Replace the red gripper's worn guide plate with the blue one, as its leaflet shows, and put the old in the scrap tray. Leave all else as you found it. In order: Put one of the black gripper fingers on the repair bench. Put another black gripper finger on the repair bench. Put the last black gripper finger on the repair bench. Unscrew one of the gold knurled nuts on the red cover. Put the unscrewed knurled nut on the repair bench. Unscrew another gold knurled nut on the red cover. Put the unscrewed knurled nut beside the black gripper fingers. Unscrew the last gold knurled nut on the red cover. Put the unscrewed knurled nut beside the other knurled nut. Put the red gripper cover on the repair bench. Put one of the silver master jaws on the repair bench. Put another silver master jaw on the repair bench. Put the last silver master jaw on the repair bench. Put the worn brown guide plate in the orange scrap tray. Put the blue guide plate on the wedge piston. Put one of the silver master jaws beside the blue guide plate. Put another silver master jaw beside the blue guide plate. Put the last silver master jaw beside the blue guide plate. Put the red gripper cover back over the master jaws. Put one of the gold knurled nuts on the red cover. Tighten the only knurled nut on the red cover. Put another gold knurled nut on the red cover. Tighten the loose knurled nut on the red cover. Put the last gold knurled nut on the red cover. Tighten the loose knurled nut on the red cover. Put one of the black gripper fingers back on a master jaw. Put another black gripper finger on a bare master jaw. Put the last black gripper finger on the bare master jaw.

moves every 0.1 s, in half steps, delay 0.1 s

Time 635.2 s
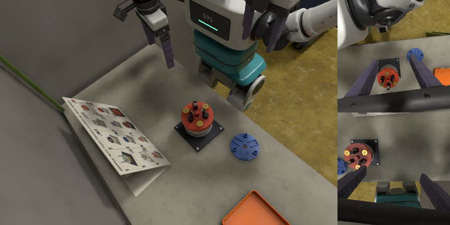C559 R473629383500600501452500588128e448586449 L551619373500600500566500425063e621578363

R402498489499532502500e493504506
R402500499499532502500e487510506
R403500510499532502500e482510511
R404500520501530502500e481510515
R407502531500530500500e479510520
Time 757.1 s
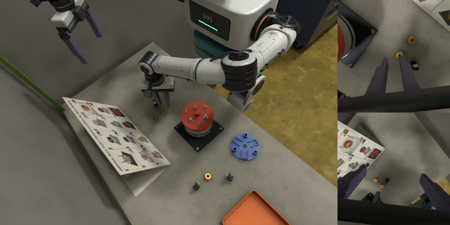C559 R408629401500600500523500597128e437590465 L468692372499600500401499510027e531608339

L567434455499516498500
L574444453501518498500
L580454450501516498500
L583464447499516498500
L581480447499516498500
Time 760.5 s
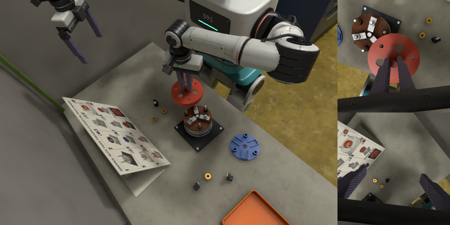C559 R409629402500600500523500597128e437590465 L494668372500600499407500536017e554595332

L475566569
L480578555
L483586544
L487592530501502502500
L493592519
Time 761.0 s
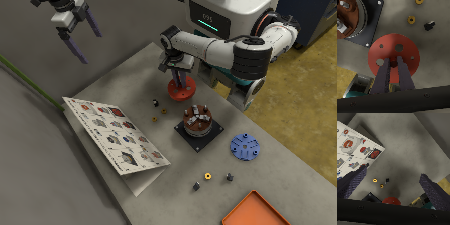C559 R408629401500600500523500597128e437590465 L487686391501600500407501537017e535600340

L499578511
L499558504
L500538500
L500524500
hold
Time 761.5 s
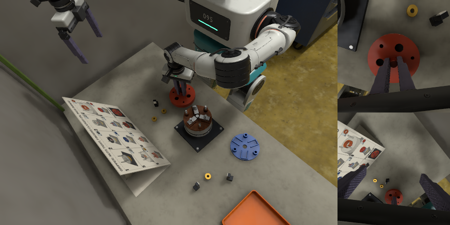C559 R409629401500600500523500597128e437590465 L485707395500600500407500538017e527609341

hold
L499500498
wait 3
L500502500500500500514
L500502500500500500510
hold
hold
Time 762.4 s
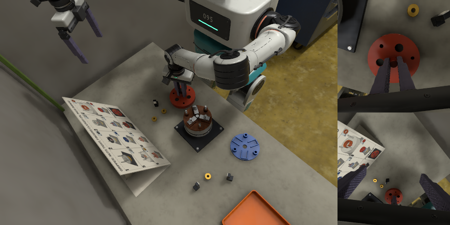C559 R409629401500600500523500597128e437590465 L485709395500600500407500538023e527610341

L500492500
L500476500
L501454498500504500500e516472500
L502434491500510500500e528462495
L504422476500516500500
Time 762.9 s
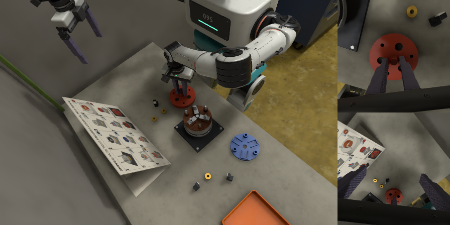C559 R408629401500600500523500597128e437590465 L485704395500600500408500539027e529607341

L510422454500518500500
L514430436499520498500
L515440425499522498500
L516450419500522500500
L516458415499522498500
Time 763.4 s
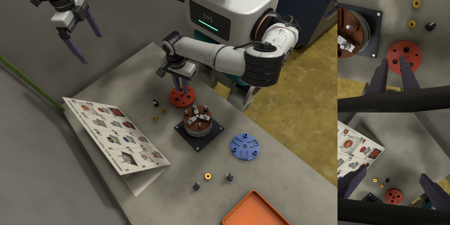C559 R409629401500600500523500597128e437590465 L488684381500600500416500555027e544600334

L517464410499522498500
L517472408500522500500
L517480410500520500500
L518490412498520499500
L514504428498516499500
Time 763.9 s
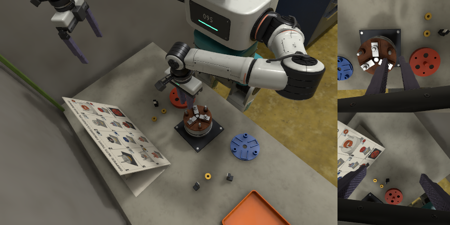C559 R409629401500600500523500597128e437590465 L493675359499600501428499569027e562604325

L509516456499512498500
L503516479
L500508492498502501500
hold
hold
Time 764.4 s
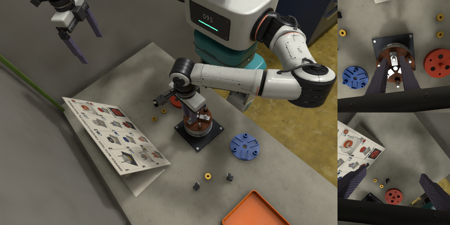C559 R408629401500600500523500597128e437590465 L496677345500600500436500577027e567607323

hold
L500510500e501494502
L500522500
L500528500
L500532500
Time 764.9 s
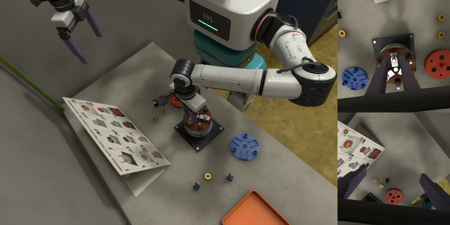C559 R409629401500600500523500597128e437590465 L496679345500600500437500577027e567607323

L500528500
L500520500
hold
L500502500
L500500500500500500473
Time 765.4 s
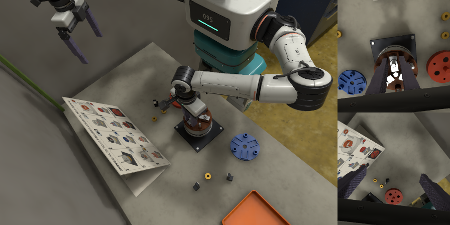C559 R409629401500600500523500597128e437590465 L496685345500600500437500577027e567609322

hold
hold
hold
hold
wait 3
L500488500
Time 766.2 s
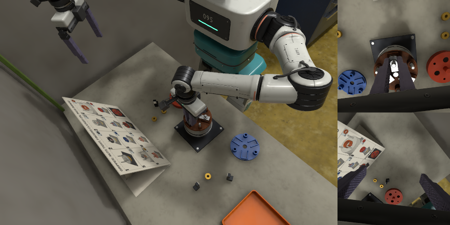C559 R409629401500600500523500597128e437590465 L496686345500600500437500577017e567610322

L500474500
L500456500
L501442498
L508446485
L519462470
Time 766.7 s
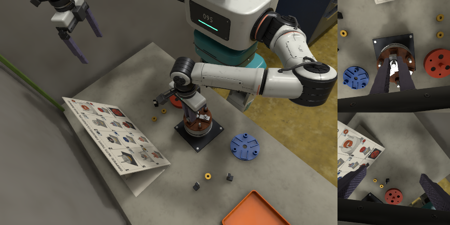C559 R409629401500600500523500597128e437590465 L496677345500600500436500577017e568606323

L531488446
L542512426
L547534421
L546546423e554528492
L543554428
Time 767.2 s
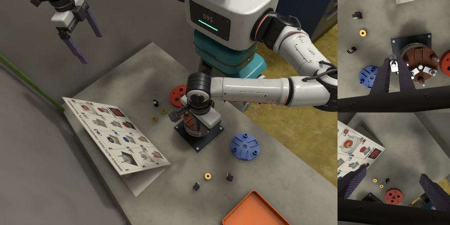C559 R409629401500600500523500597128e437590465 L507677327500600500437500577017e580610321

L540560431
L535568439
L533576446
L527582453
L520584466
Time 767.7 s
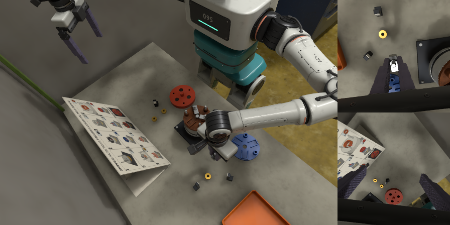C559 R409629401500600500523500597128e437590465 L517696310500600500437500577017e590620320

L511574480e501520498
L506558492e498510499
L501538498
L500524500
hold
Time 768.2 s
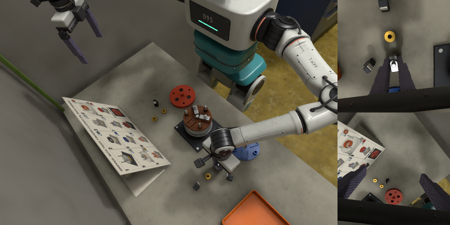C559 R408629401500600500523500597128e437590465 L519712306500600500437500577017e591625319

L500502500
hold
hold
L500500500500500500514
L500500500500500500510
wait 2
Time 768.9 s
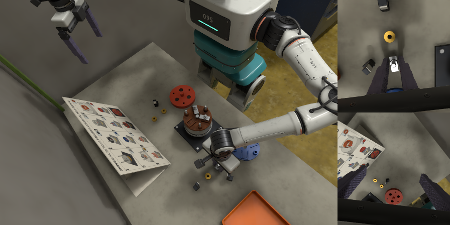C559 R409629401500600500523500597128e437590465 L519714306500600500437500577031e590626319

L500490500
L500474500
L498456501500506500500
L499440504500514500500
L499432511500522500500
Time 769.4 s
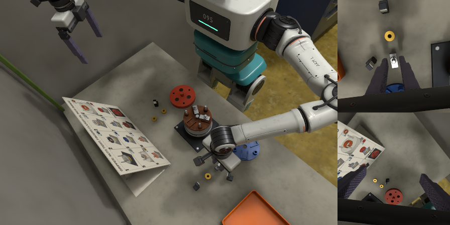C559 R409629401500600500523500597128e437590465 L519706306500600500439500579027e591624320

L497434519500530500500
L494440531502536499500
L492446539501536498500
L490450546499536498500
L489456553500536500500
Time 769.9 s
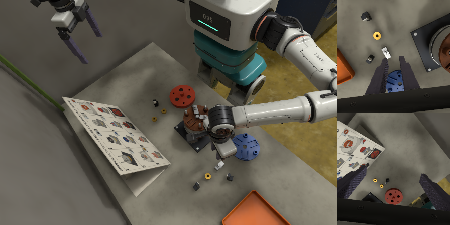C559 R409629401500600500523500597128e437590465 L518690313500600500463500593027e593620321

L490460555502536499500e488476503
L488464557502536499500
L487468559500536500500
L488472561500536500500
L488478563502536499500
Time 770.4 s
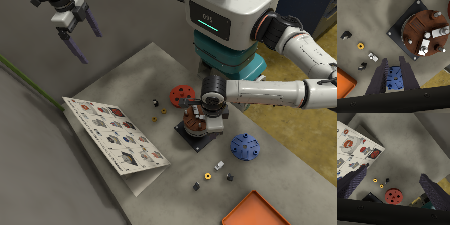C559 R409629401500600500523500597128e437590465 L514679328500600499497501600027e589614321

L487482566502536499500
L488492561502534499500
L490506555502532499500
L492524539502524499500
L496540518e489504499
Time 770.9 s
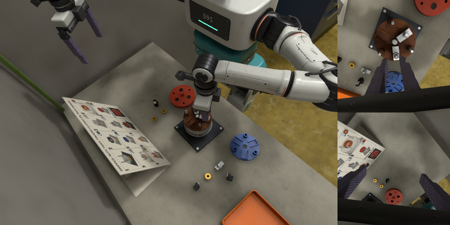C559 R409629402500600500523500597128e437590465 L511677346500600500533500594027e582611321

L499544502500502500500
L499532498
L500520500
hold
hold
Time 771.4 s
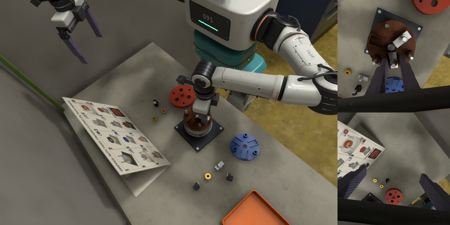C559 R409629401500600500523500597128e437590465 L510686348500600500535500594027e580613321

L500500500501500502473
hold
hold
hold
hold
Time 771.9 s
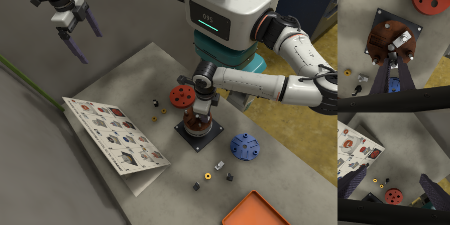C559 R409629401500600500523500597128e437590465 L510686347500600500535500594017e580613321

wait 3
L500486500
L500470500
L500454500
L496444501
L476450502
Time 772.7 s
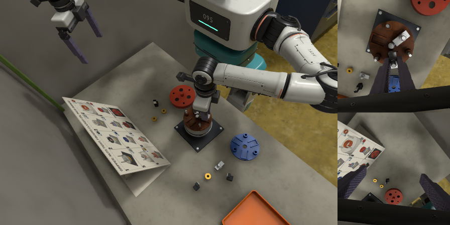C559 R409629401500600500523500597128e437590465 L510681347500600500535500594017e581611321

L452466507
L425484512
L403500516
L397516517e400492523
L396530515e404500528
